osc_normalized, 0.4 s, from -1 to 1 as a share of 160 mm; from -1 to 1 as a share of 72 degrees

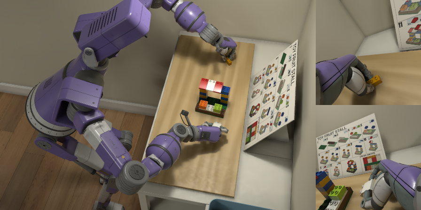R 576 -49 45, 29 74 -61, 94 -32 6, 16, tips 17 24 107, 17 67 108, 6 45 63, -10 42 56. L 617 363 34, 0 0 -100, -83 -55 0, 10, tips 15 -34 124, 23 -58 126, 6 -60 125, -10 -43 55. Base. Camera 507 -1076 1498, -10 61 -79, 99 10 -5

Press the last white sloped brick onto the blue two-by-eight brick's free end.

[-0.005, -0.045, -0.075, -0.035, 0.005, 0.001, 0.98, 0.000, 0.000, 0.000, 0.000, 0.000, 0.000, 0.000, 0.000, 0.000, 0.000, 0.000, 0.000, 0.000, 0.000, 0.000, 0.000, 0.000, 0.000, 1.00, 0.000, 0.000, 0.000, 0.000, 0.000, 0.000, 0.000, 0.000, 0.000, 0.000, 0.000, 0.000, 0.000, 0.000, 0.000]
